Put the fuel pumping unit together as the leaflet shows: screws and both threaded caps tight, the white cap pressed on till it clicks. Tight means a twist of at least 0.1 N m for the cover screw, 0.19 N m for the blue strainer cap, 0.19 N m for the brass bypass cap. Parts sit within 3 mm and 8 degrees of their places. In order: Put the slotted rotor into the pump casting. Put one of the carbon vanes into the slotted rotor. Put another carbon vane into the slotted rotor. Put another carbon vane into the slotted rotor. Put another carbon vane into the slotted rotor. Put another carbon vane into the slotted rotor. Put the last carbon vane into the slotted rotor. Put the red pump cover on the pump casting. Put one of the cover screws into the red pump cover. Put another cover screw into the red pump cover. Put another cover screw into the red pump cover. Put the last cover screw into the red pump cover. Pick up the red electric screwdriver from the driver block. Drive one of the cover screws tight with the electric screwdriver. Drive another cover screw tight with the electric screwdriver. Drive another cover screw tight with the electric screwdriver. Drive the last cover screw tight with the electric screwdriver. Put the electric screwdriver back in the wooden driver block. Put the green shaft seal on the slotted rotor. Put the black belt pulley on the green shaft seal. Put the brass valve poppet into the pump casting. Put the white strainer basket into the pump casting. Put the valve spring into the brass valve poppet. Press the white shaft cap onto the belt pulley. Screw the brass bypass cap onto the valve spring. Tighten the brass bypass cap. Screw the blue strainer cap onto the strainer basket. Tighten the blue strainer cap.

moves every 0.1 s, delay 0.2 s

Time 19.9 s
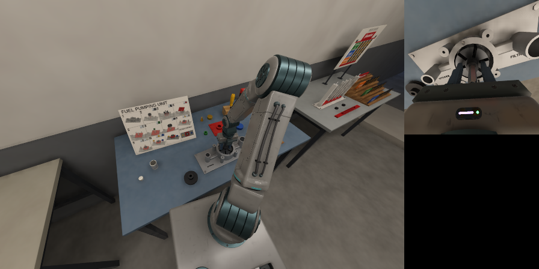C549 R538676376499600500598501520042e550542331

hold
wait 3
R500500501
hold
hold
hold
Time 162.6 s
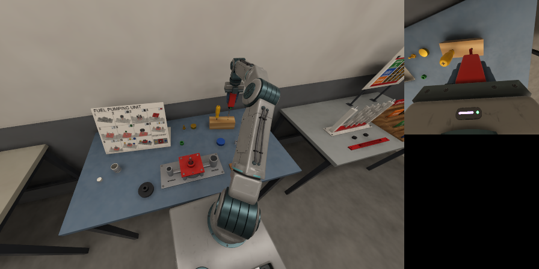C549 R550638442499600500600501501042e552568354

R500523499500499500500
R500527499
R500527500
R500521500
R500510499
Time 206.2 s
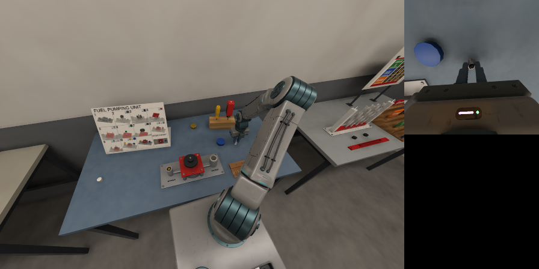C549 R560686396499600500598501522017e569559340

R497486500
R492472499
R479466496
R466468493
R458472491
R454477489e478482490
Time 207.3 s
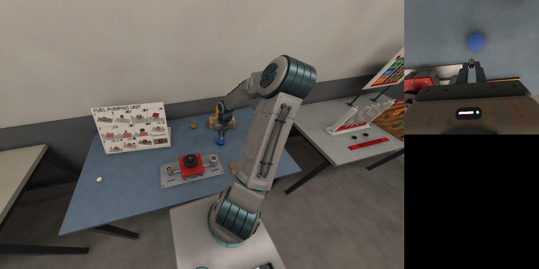C549 R527663388499600500597501523017e550541330

R454489479
R454490478e480491492
R455492476500499500500e481492493
R456493475
R456494474
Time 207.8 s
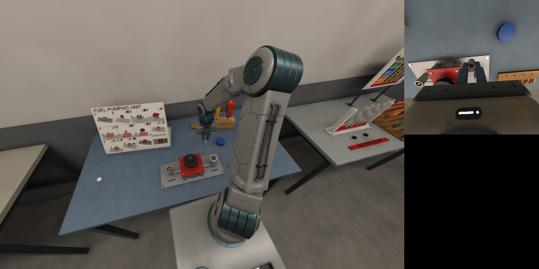C549 R502657376499600499597501523017e537535325

R456495472
R457497471
R458499469
R459501468
R460503468499499500500
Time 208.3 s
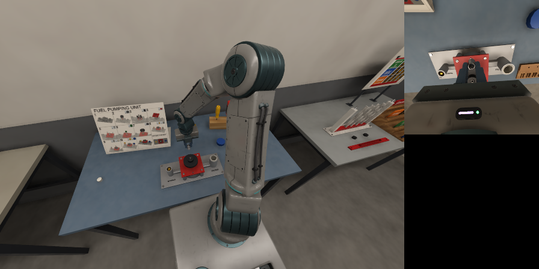C549 R478655360500600499597501523017e524532321

R462506467
R465512467e479505503
R470516469e478507506
R480519478
R489519488
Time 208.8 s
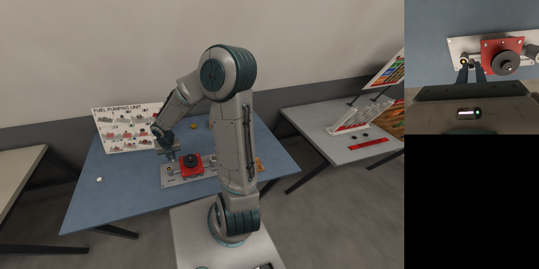C549 R459660343500600498597500524017e512534321

R496512495
R499504498
R500500499
hold
hold
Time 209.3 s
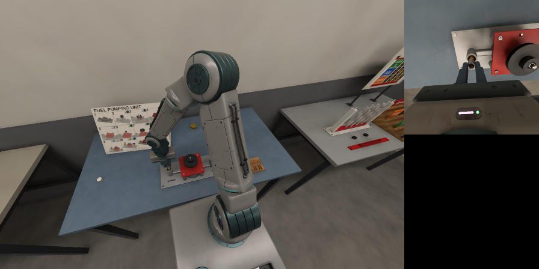C549 R455665339500600498597500524017e507536323

hold
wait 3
R500506500501500501500
R500511500502500501500
R501512500
R500509499
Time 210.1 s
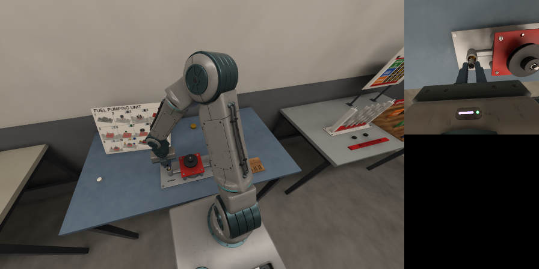C549 R456668339499600500597501524017e505537324

R500505500
R500502500
hold
hold
R500504500
R500508500
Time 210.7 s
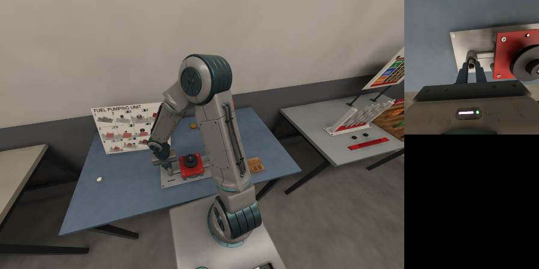C549 R456670339499600500597501524017e504538325

R500509500
R500507500
R501504500
hold
R500500500
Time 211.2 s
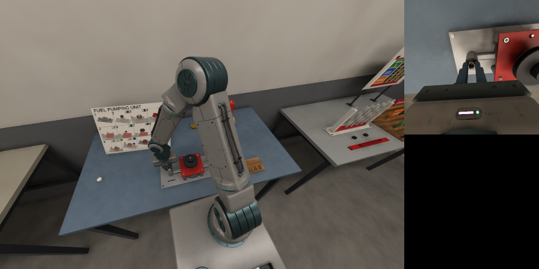C549 R456674339499600500597501524017e501540326

hold
R500500500500500500514
hold
hold
hold
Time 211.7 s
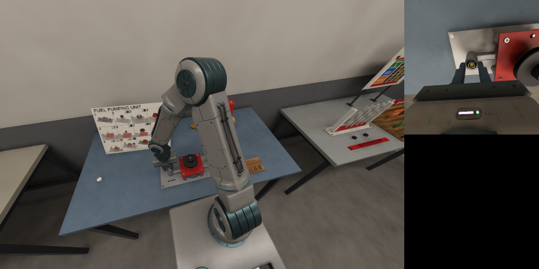C549 R456674339499600500597501524031e501540326

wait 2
R496488500501499500500
R490476499502499500520
R476475497502500501500
R461482496502500501500
R452491497503500500500e478508500
R449497495503500500500
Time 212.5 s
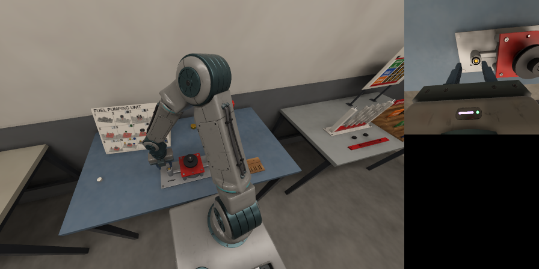C549 R448666339498600503597501525051e500537322

R449501495503499501500
R449504495503499501500
R449506495503500501500
R450508496503500501500
R450509496503500502500
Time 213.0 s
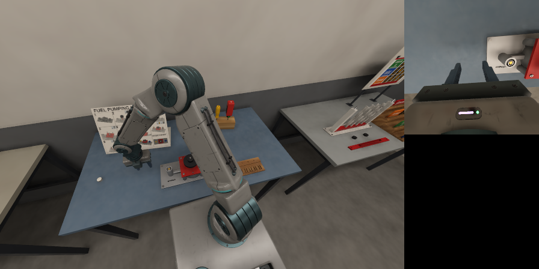C549 R421666336498600508597500526051e483546322

R450509496504500502500
R450510495504499501500e467528496
R450511495503499501500
R450512496503500502500
R451513496503500502500
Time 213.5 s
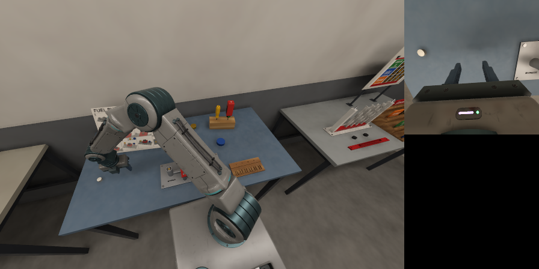C549 R394671333497599514597499526051e464561320

R451514495503499501500
R452514496504499501500
R453515497504500501500
R457515496503500502500
R467514498
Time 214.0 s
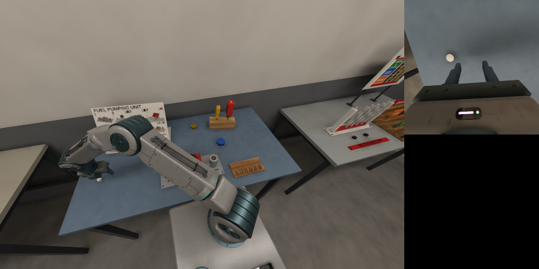C549 R367678331495598519596499527051e447583312

R478510499502499501500
R489505500
R497502500
hold
hold
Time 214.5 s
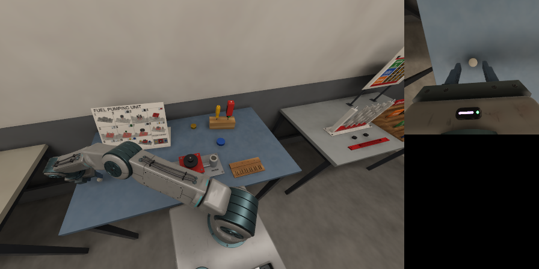C549 R354684330494597522596499527051e440596307

hold
hold
hold
R501507501
R503515502
R503518502
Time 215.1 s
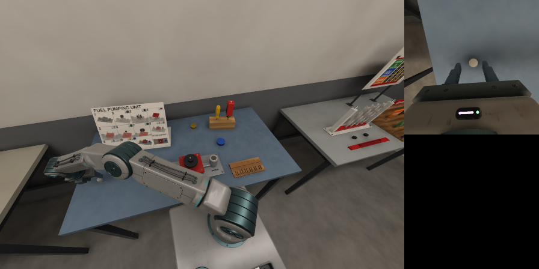C549 R354684330494597522596500527051e440597308

R501514501
R500508500
hold
hold
R501499500500500500460
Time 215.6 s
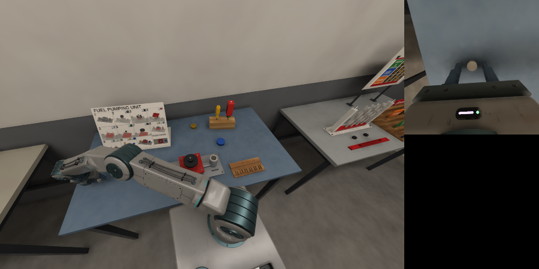C549 R355691330494597522596500527051e440600308

R501499500500500500460
R500500501500500500460
hold
hold
hold
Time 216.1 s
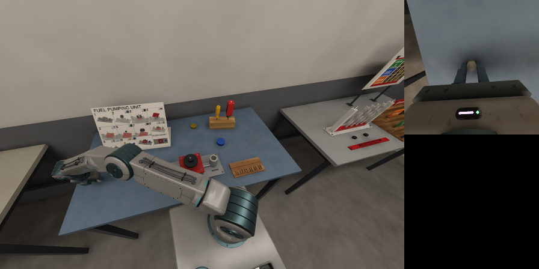C549 R355691331494597522596500527023e440600308

R507490500500501500500
R516480502500502500500e512469511
R531476504500503501500
R544479506500504500500
R551480506500504499500
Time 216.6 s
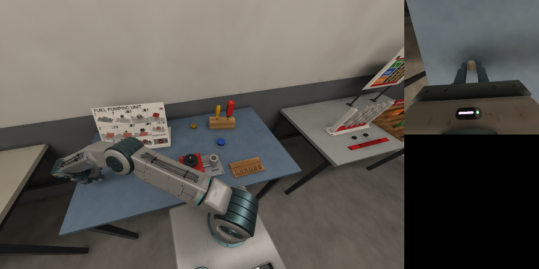C549 R362685331494597523597500525023e444588312

R552481506499504499500
R552482507499504500500
R552483507500505500500
R552483506500505499500e532464503
R552483506500504499500
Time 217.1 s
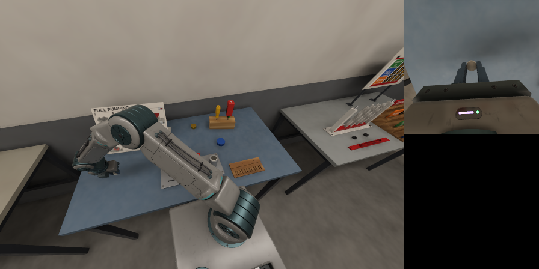C549 R389675335495597523598501517023e460561315

R552484507499504499500
R552484507499505499500
R552484507500505499500
R552485507500504500500
R552485506500504500500
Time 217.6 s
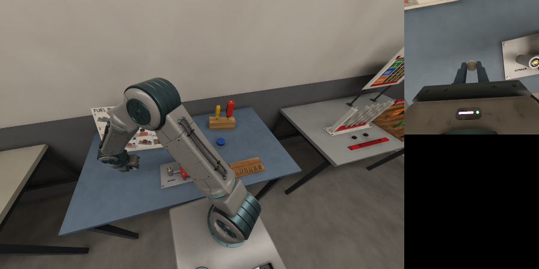C549 R417666338498597523600500509023e479544313

R552485506500504499500
R552486507500505499500
R552487507499505500500
R553487507500504500500
R553487507500504499500
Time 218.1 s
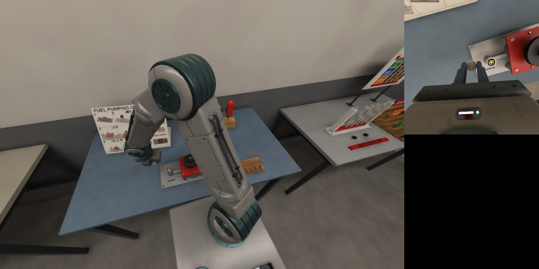C549 R446658342499597523600501501023e497531307

R552488506500504499500
R552490506500504499500
R552492507500504500500
R549494506500504500500
R538500505500504500500
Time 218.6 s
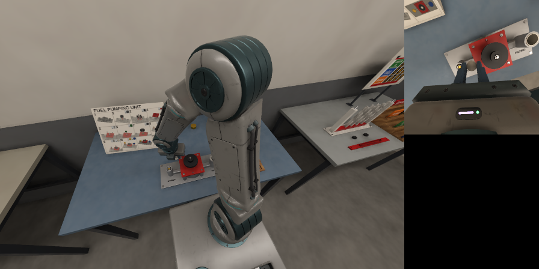C549 R474652346501597524600501494023e514524296

R525506503
R512505502500501499500
hold
hold
hold
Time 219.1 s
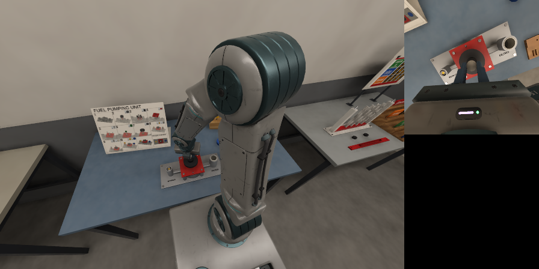C549 R486653347502597524599501490023e517523294

hold
hold
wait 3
R500505500
R500510500501500500500
R500511500
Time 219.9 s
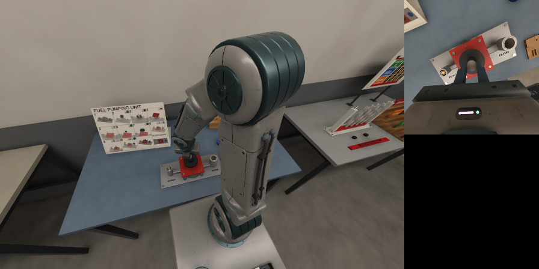C549 R486653347502597524599501490023e517524295

R500509500
R501507500
R500508500
R499507500e498502508
R500507500
